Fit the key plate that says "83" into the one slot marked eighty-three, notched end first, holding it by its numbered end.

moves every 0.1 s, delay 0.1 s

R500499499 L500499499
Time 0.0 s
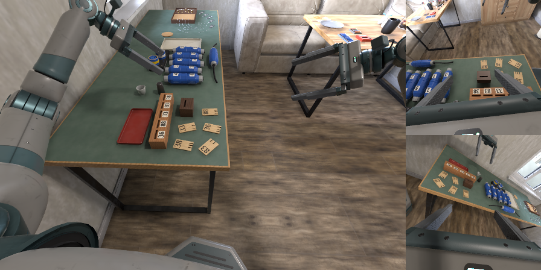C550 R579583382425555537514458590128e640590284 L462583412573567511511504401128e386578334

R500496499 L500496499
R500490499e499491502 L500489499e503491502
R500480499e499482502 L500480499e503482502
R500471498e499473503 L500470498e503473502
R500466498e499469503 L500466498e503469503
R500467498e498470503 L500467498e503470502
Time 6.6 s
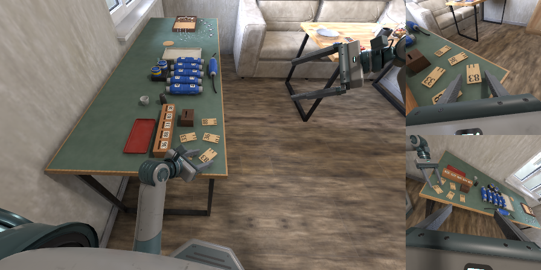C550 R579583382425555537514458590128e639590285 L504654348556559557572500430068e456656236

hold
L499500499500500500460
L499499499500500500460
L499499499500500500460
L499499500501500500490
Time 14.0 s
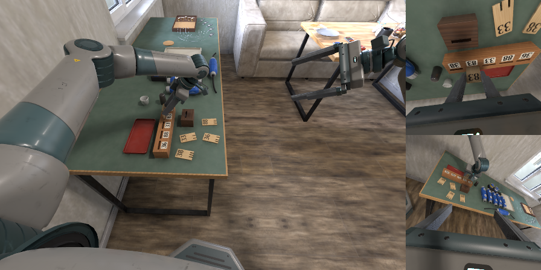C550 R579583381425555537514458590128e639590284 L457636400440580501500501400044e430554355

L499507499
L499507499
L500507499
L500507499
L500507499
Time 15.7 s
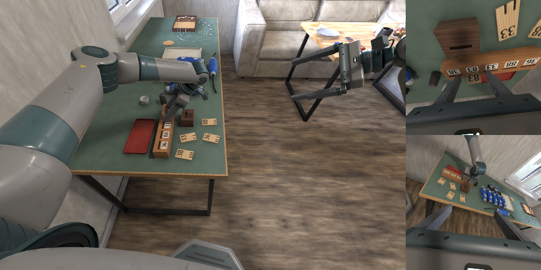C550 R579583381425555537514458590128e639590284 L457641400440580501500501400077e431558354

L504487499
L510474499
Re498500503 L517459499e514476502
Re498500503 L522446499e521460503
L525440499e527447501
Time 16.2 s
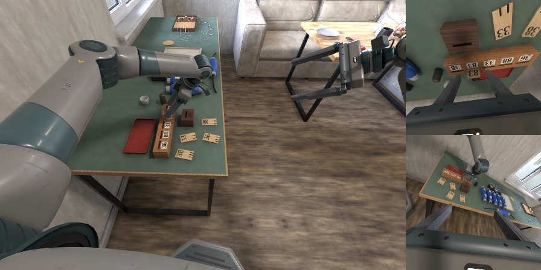C550 R579583381425555537514458590128e639590284 L462631400440580501500501400077e433551355

L523443498e527451500
L519453498e523460498
L512467498e517473498
L506481499
hold
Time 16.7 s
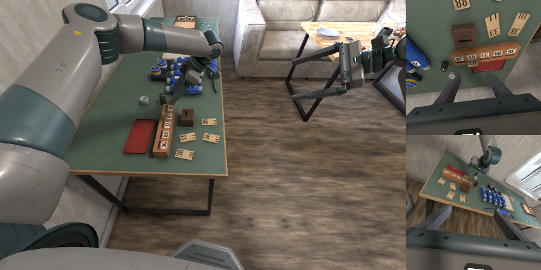C550 R579583381425555537514458590128e639590284 L468614400440580501500501400077e440536355

hold
hold
hold
hold
hold
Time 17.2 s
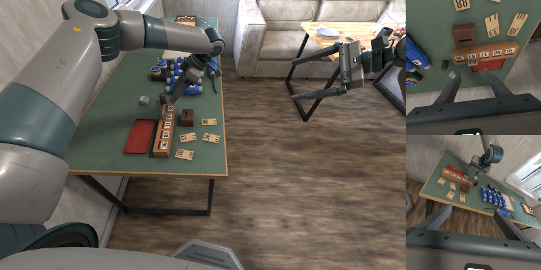C550 R579583381425555537514458590128e639590284 L469614400440580501500501400077e440535354

hold
hold
hold
hold
hold
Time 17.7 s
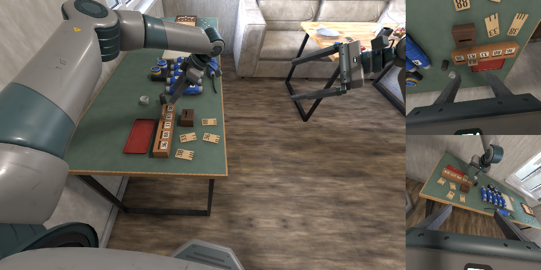C550 R579583381425555537514458590128e639590284 L469614400440580501500501400077e440535354

done
